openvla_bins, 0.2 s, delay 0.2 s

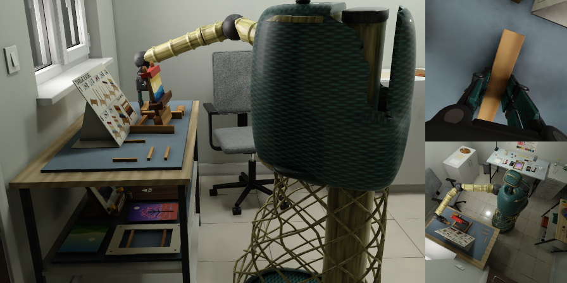R -333 -178 2170, 2 95 32, -100 2 1, 31. Base. Camera 1347, -2 -95 -33

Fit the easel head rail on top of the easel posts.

128 117 124 127 128 128 49 128 128 128
